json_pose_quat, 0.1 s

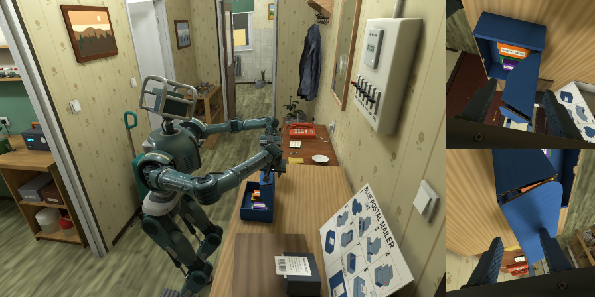R 520 -39 221, -3 57 -82, -100 0 3, 48. L 491 167 190, -2 -70 -71, 100 -3 -1, 62. Base. Camera 565 -1049 856, -23 87 -44, 97 22 -7
{"right": {"position": [0.520, -0.039, 0.221], "rotation": [0.201, -0.672, 0.677, 0.222], "gripper": 0.048}, "left": {"position": [0.491, 0.167, 0.190], "rotation": [0.264, 0.661, 0.646, -0.276], "gripper": 0.062}, "base": [0.000, 0.000, 0.000]}

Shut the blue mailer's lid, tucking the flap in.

{"right": {"position": [0.523, -0.038, 0.225], "rotation": [0.153, -0.654, 0.690, 0.270]}}
